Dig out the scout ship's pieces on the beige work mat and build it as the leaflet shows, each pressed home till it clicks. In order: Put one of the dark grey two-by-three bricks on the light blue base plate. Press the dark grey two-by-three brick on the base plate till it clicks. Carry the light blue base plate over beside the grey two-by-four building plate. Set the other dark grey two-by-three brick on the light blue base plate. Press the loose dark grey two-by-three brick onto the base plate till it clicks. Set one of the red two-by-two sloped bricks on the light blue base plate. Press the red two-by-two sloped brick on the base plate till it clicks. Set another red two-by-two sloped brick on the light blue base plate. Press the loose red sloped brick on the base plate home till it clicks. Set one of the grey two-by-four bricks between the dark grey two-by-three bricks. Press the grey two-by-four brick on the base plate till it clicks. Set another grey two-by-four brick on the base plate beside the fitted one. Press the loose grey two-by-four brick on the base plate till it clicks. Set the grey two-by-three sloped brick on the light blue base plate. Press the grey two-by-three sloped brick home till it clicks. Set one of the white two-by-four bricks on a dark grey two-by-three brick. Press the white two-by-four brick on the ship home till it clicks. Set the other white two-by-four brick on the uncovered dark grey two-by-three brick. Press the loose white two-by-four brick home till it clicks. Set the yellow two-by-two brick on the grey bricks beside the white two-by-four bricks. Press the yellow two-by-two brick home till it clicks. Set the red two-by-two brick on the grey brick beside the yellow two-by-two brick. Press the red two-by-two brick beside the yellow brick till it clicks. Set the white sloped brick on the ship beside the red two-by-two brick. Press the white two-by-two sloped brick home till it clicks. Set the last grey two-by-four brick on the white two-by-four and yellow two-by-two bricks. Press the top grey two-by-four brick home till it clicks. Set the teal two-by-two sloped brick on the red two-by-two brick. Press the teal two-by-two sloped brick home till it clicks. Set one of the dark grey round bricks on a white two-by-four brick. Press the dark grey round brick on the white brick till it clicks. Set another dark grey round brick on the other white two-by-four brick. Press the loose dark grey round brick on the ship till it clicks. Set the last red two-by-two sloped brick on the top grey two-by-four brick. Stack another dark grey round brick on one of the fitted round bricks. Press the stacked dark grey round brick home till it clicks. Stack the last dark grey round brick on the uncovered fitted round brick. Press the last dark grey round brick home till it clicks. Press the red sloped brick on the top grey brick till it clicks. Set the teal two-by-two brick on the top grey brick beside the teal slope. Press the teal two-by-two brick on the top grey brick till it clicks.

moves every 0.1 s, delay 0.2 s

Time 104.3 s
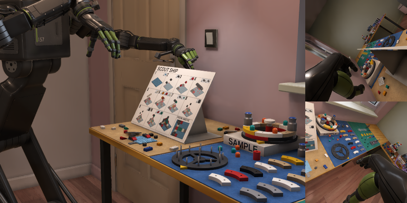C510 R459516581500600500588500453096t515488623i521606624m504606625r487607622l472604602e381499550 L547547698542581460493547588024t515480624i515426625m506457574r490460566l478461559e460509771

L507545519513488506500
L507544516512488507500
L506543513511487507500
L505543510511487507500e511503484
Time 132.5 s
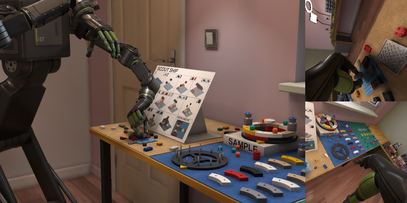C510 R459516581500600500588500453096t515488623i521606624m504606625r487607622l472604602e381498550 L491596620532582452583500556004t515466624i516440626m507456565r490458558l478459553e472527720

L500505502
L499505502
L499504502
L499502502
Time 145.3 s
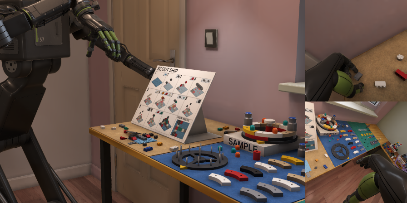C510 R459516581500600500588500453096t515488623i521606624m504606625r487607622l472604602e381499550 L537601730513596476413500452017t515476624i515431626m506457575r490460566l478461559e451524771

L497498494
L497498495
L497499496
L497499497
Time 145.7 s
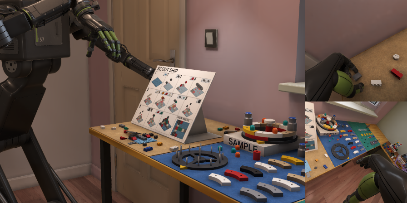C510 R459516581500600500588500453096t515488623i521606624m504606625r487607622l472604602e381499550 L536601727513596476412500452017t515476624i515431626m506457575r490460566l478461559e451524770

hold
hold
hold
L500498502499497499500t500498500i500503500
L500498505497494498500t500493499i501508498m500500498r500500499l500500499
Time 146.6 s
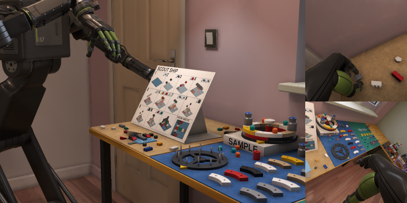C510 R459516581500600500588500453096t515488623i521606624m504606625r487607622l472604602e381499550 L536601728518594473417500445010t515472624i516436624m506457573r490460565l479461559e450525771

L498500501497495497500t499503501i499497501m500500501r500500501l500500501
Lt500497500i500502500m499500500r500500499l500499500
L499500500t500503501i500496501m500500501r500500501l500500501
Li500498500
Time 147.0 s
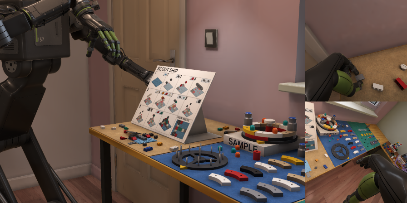C510 R459516581500600500588500453096t515488623i521606624m504606625r487607622l472604602e381499550 L535601729528590468425500434009t515470624i515437625m506457573r490460566l479461559e446528772

hold
hold
L497498499t499503501
L496497499
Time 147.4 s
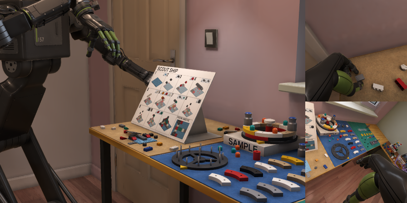C510 R459516581500600500588500453096t515488623i521606624m504606625r487607622l472604602e381499550 L535601729528590468425500434010t516471624i516435625m506457574r490460566l478461560e446528771

L497498500
L498500500
hold
hold
Lt500493500i500503501
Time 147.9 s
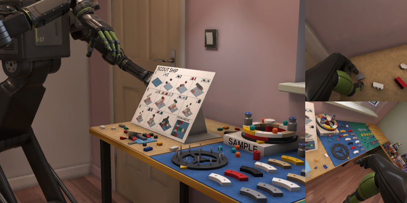C510 R459516581500600500588500453096t515488623i521606624m504606625r487607622l472604602e381499550 L534601729528590468425500434012t516473625i516435625m506457574r490460566l478461560e446528772

hold
Lt500493499i500504500
Lt499493499i500507499
Lt499493500
Lt499496499i500503499
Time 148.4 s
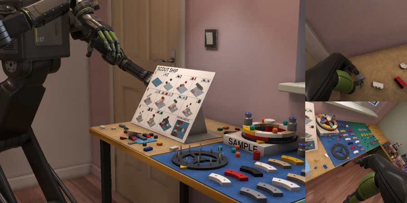C510 R459516581500600500588500453096t515488623i521606624m504606625r487607622l472604602e381499550 L534601729528591468425500434005t516467625i516438626m506457574r490460566l478461560e446528772

Lt500491496i501508497m500500498r500500498l500500498
Lt500486494i502513495m500500497r500500497l501500497
Lt500485494i502514495
Lm500500497r500500497l501499497
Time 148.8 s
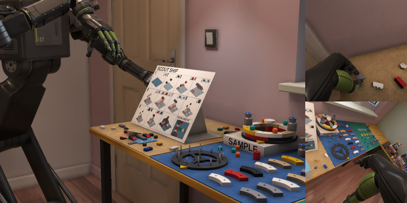C510 R459516581500600500588500453096t515488623i521606624m504606625r487607622l472604602e381499550 L534601729528591468425500434003t516466625i516440625m506456573r490460565l478461559e446528772

Lt500486496m500500497r500500497
Lt500491497i501509497m500500497l501499498
Lt500494499i501505499m500500497r500500497l500500498
L499495500m500500497l500500498
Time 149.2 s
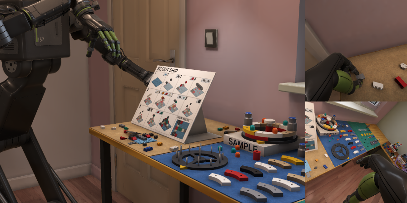C510 R459516581500600500588500453096t515488623i521606624m504606625r487607622l472604602e381499550 L534601729528591468425500434003t516465624i516440625m507456569r490460562l479460555e446528772

L499489500m500500497r500499498
L501484498500502501500m500499498l500499499
L505484495498505502500e508488503
L509482490497510503500i501507498r499499499e511485502
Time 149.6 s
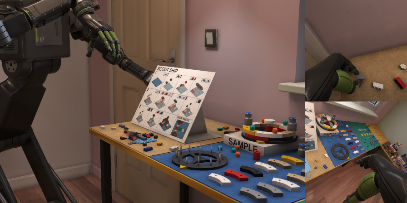C510 R459516581500600500588500453096t515488623i521606624m504606625r487607622l472604602e381499550 L534599729528591468424500435003t516466625i516439626m507456566r490460559l479460553e447526773

L512476486496514504500e512483501
L513469482495516505500e514481500
L513463479496517505500t501493498
L511458477497517505500
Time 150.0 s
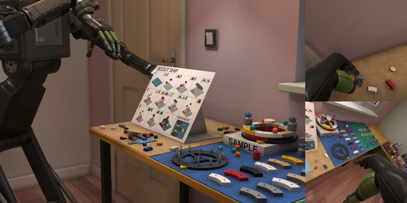C510 R459516581500600500588500453096t515488623i521606624m504606625r487607622l472604602e381498550 L539590724517590460415493448004t516466625i516439626m507455565r490459558l479459553e452518774

L509454475497517505500t501494498
L506452474498515505500
L502451473499513504500
L498451472500510504500
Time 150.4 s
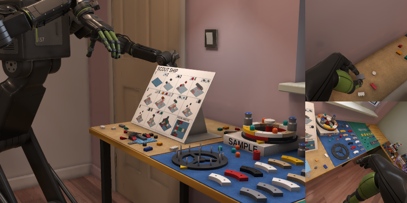C510 R459516581500600500588500453096t515488623i521606624m504606625r487607622l472604602e381499550 L544572714500588453406484471004t516466624i516439626m507455565r490459558l478459553e458512771

L495451472501508503500
L492453470502506502500t501492498i501508498r500499499
L489455469502504502500t501491497i501509497m500500499l500499499
L487458467502502502500t501492498i501507498
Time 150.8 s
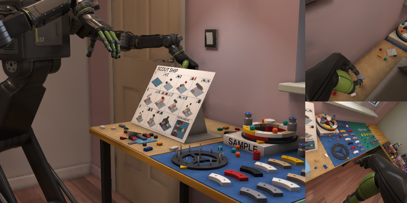C510 R459516581500600500588500453096t515488623i521606624m504606625r487607622l472604602e381499550 L543551702488588454403479484004t516466624i516439626m507455565r490459558l478459553e464509766

L484461464502500501500t501491497i501509497m500500498r500499499e517492478
L480467461503498501500t501489497i501510497r500499499l500500499
L477473458503496501500t502488496i502511496
L476484454502494501500t502487496i502513496r500500499
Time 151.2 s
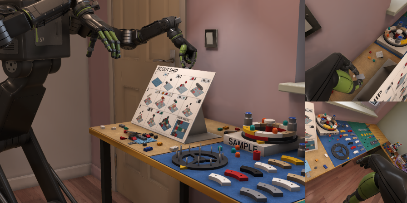C510 R459516581500600500588500453096t515488623i521606624m504606625r487607622l472604602e381499550 L538534687486589457404477485004t516466624i516440625m507455564r490457557l478458552e471506757

L475495452501493500500t501486495i502513495
L475507453501493500500t501488496i502511496m500500499r500500499
L475517456501493500500t501493498i501507498
L476525459500493500500t501494499i501505499m500500501r500500501e503514468
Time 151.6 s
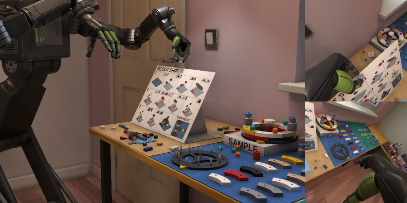C510 R459516581500600500588500453096t515488623i521606624m504606625r487607622l472604602e381499550 L528529666489591459406477476003t516465624i516440625m507455563r490457556l478458551e477508742

L478531462499493499500l501500501
L480535465499494499500i501506498
L481539467499494499500i501507498m500500501
L481540469500495498500
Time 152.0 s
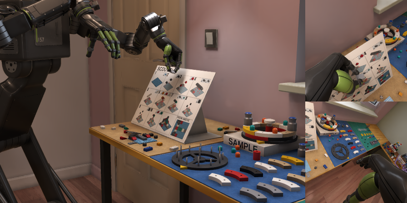C510 R459516581500600500588500453096t515488623i521606624m504606625r487607622l472604602e381499550 L519541648493591458409478466004t516465625i516439626m507455564r490457557l478458552e477516729

L481541471500495497500
L481542474500496496500e489520476
L480544475500496495500e487519477
L480544476500496495500e485520476
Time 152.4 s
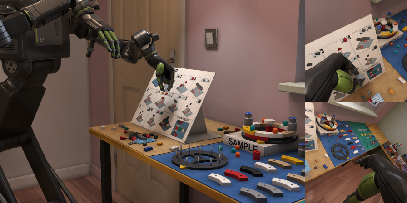C510 R459516581500600500588500453096t515488623i521606624m504606625r487607622l472604602e381499550 L511559635499591458411481459004t516466625i516439625m507455564r490457557l478458552e473525718

L479544477501496494500t501493498r500501501e482521475
L477545479501497493500t500494498e480521474
L476544480502497492500t501493498i501508498r499500500e478519473
L478539484502497492500i501507498r500500499e478516474
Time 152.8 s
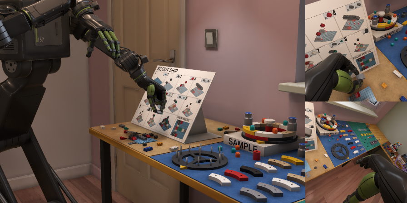C510 R459516581500600500588500453096t515488623i521606624m504606625r487607622l472604602e381499550 L503579624509591460412489454004t516466625i516439625m507455564r490458558l478458552e466534707

L482529488502498494500t501492497i501508497r500499499
L488518494501499496500t501493498i501507498m500500499
L495507498500499498500t500494498i500506498m499500500
hold
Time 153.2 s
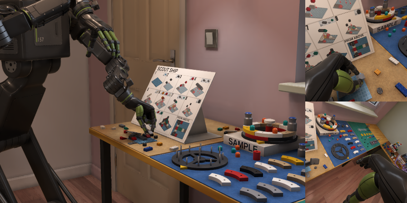C510 R459516581500600500588500453096t515488623i521606624m504606625r487607622l472604602e381498550 L495595617520591463413499451004t516466624i516439625m507455564r490457557l478458552e458540698

Lm500500501
Lr500501501
hold
hold
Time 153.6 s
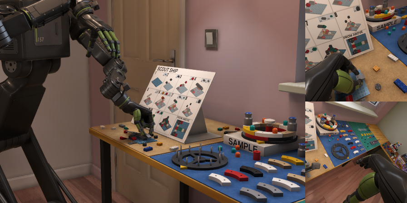C510 R459516581500600500588500453096t515488623i521606624m504606625r487607622l472604602e381498550 L494596617521591463413500450004t516466624i515439625m507455565r490458558l478458552e457540698

L500499503
hold
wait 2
L498501500500501500500
L497503499499502500500
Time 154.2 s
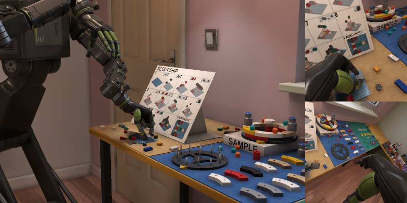C510 R459516581500600500588500453096t515488623i521606624m504606625r487607622l472604602e381498550 L494596617521591463413500450004t516466624i515439625m507455565r490458558l478458552e457540698

L497505500499502500500
L499506502
L499505502
L499504502
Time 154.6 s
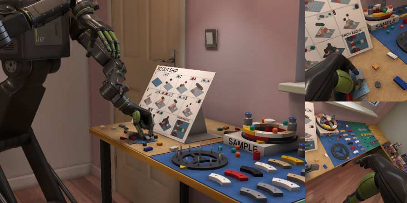C510 R459516581500600500588500453096t515488623i521606624m504606625r487607622l472604602e381498550 L493598617520590462412500452004t516466624i515439625m507455565r490458558l478458552e457541698

L498503503
L498502502
L499501502
hold
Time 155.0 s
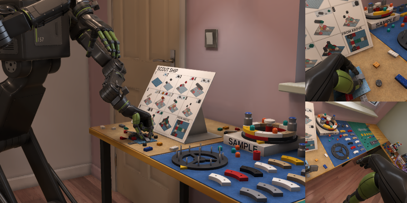C510 R459516581500600500588500453096t515488623i521606624m504606625r487607622l472604602e381498550 L493600617520590462412500452004t516466624i515439625m507455565r490458558l478458552e456542699

Lt501493498i501508498
Lt501491497i502509497m500500499r500499499
Lt501489497i502511497r500499498l500500499
L499500502t501488496i502513496
Lt501486496i502514496m500500499
L499500502i502514495
hold
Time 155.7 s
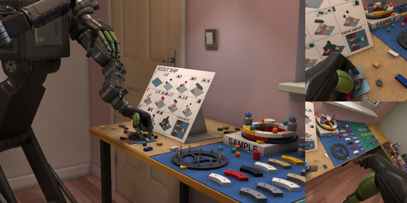C510 R459516581500600500588500453096t515488623i521606624m504606625r487607622l472604602e381498550 L493600617520590462412500452003t517465624i516440625m507455564r490457556l478458551e456542699

hold
L499500502500499500500
L499500502500498500500
L499500502
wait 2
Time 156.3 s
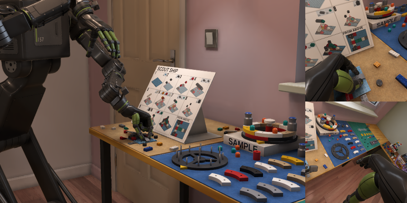C510 R459516581500600500588500453096t515488623i521606624m504606625r487607622l472604602e381498550 L493600617521590462413500451003t517465624i516440625m507455563r490457556l478458551e456542698

hold
L499498502
L499497502
L500497501t500489496i501511496
Lt500493498i501507498
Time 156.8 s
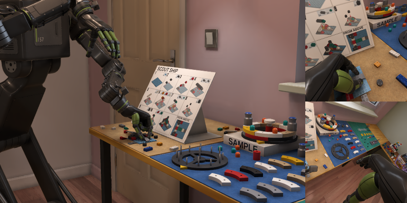C510 R459516581500600500588500453096t515488623i521606624m504606625r487607622l472604602e381498550 L492600618521590463413500451003t517465624i516440625m507455563r490457556l478458551e456542699

Lt500494498i501505498
L500500500m500500501r500500501l500500501
L500501501
L500501501m500500502
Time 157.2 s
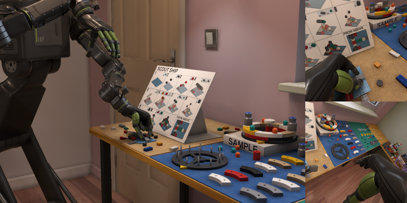C510 R459516581500600500588500453096t515488623i521606624m504606625r487607622l472604602e381498550 L493599618521590463413500451004t516466624i516439625m507455563r490457556l478458551e456542698

hold
L499500501
hold
Lt500495499
Lt500493498i501509498
L499498501t500491497i501510497m500500499r500500499
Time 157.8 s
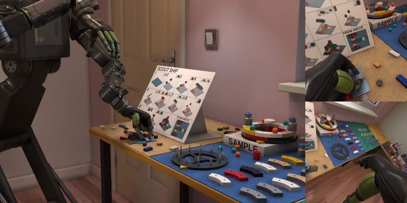C510 R459516581500600500588500453096t515488623i521606624m504606625r487607622l472604602e381498550 L493600618521590463413500451003t517465624i516439625m507455565r490457557l478458552e456542698

L499497501t500490497i501512497m500500498l501500499
L499497502500499500500t500491497i501510497
L499498502t501495499i501506499
Lm500500501l500500501
L499500501r500500501
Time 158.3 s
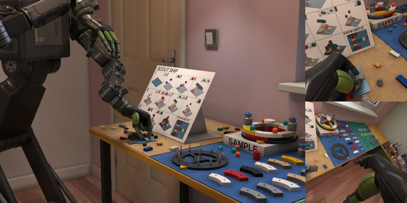C510 R459516581500600500588500453096t515488623i521606624m504606625r487607622l472604602e381498550 L492599618521590463413500450003t516466624i515439625m507455563r490457557l479458551e456542698

L500501501i501506498
L500501501
Lt500493498i501507498
L499501501t500491497i501508497
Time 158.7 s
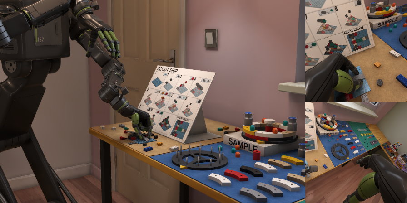C510 R459516581500600500588500453096t515488623i521606624m504606625r487607622l472604602e381498550 L492600618521590463413500450004t517466625i516440625m507455564r490457557l478458552e455542698

Lt500490497i501509497m500500499r499500499l500500499
Lt501489497i502511497
Lt500491498i501509498r500500499
L499500502t500497499i500503499
L500499501t500501500i500499500m500500501r501500501l500500501
L500499501t500503500i500497500
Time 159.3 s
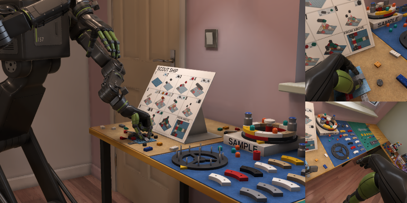C510 R459516581500600500588500453096t515488623i521606624m504606625r487607622l472604602e381498550 L492600618521590463413500450003t516466625i516440625m507455563r490458557l478458551e455542698

L499498501t500503500i500496500
L499496501
L500495501501500501500t500502500i500499500
L501492501507500503500t500502500m500501503r500501502l500500501
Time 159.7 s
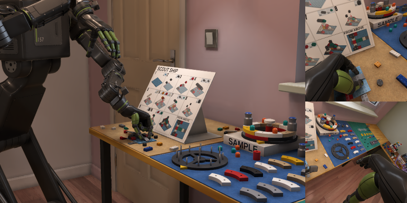C510 R459516581500600500588500453096t515488623i521606624m504606625r487607622l472604602e381498550 L492599618521590463413500450008t516469625i516436625m507455564r491458558l478458552e455542698

L501491499512500506500m500502504r500502503l501502505e505487480
L499493495514500508500t499502500i499499500m500502505r500503504
L497496494513500507500m499500506r500502504l500501502
L496497493512500507500m499499505l500500502
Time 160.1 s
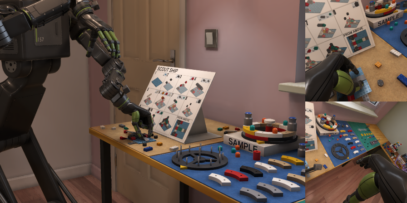C510 R459516581500600500588500453096t515488623i521606624m504606625r487607622l472604602e381498550 L492597618515595474413500450009t516471625i516436625m507457567r491459560l478460555e457538692

L497497493512500507500r499500502e495484470
L497498493511500506500m500500502r499499503l501501503e496479468
L497498494510500506500m500500502r500500502l500500501e494479470
L498497497507500504500r500500502l500500501e494487480
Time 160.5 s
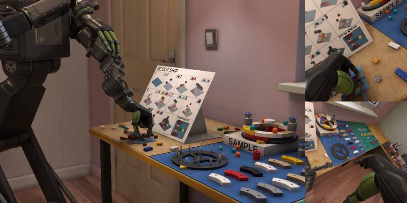C510 R459516581500600500588500453096t515488623i521606624m504606625r487607622l472604602e381498550 L491596615504600492413500450011t515472625i515434625m506457573r490461564l478460558e455531679

L499498500r500500501l500500501
hold
hold
hold
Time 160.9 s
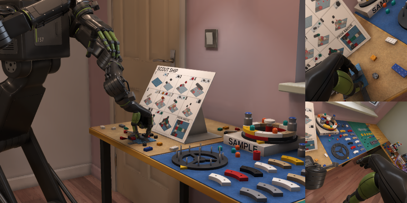C510 R459516581500600500588500453096t515488623i521606624m504606625r487607622l472604602e381499550 L490596613500600501413500450011t515472625i515434625m506457574r490460566l478461559e454528674

L499501500
L497504500e498497496
L495509501e497497495
L495513501e494500495
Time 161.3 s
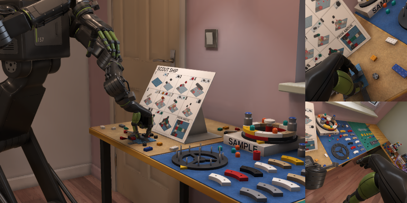C510 R459516581500600500588500453096t515488623i521606624m504606625r487607622l472604602e381498550 L490597613500600500413500450011t515472625i515434625m506457574r490460566l478461560e453528674

L495517503
L495519505
L498516506i500499501
L499513507
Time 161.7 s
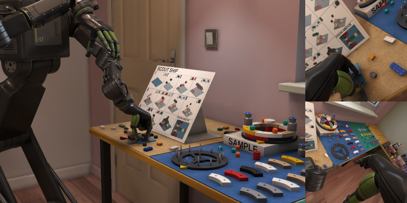C510 R459516581500600500588499453096t515488623i521606624m504606625r487607622l472604602e381499550 L489599613502600500413502451010t515472625i515437624m506457574r490460566l478461560e452527672

L499504506i499495503
L498495503i499493503
L499490502i499492502
L500487501i499497501
